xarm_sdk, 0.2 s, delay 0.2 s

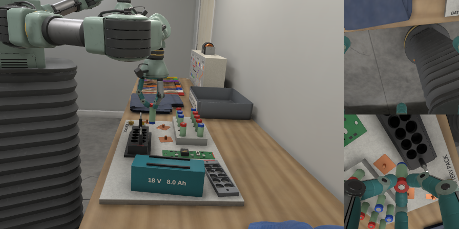R 412 -298 142, 0 0 -100, -10 100 0, 15, tips 0 -16 145, 14 8 146, -13 7 146. L 440 103 331, 0 0 -100, 0 -100 0, 142, tips 0 82 147, 71 -41 147, -71 -41 147. Base. Camera 60 -1074 379, 46 83 -30, 88 -47 6
right.set_servo_cartesian([411.8, -297.6, 141.8, 179.9, 0.2, -174.5])
right.set_gripper_position(90)
right.move_thumb(0.0, -15.6, 145.4)
right.move_index(13.7, 7.8, 145.6)
right.move_middle(-13.3, 7.3, 145.6)
left.set_servo_cartesian([440.0, 102.9, 330.7, -180.0, 0.1, 0.1])
left.set_gripper_position(850)
left.move_thumb(0.0, 82.0, 146.6)
left.move_index(71.1, -41.0, 146.5)
left.move_middle(-71.1, -41.0, 146.5)
base.move(0.0, 0.0, 0.0)

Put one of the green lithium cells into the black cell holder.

right.set_servo_cartesian([383.8, -291.3, 126.5, 179.7, -0.2, -174.5])
right.set_gripper_position(1)
right.move_thumb(0.0, -0.5, 137.5)
right.move_index(-6.4, -4.1, 132.6)
right.move_middle(6.7, -3.7, 132.6)
left.set_servo_cartesian([440.4, 103.0, 330.4, -180.0, 0.2, 0.0])
base.move(0.1, 0.1, 0.0)
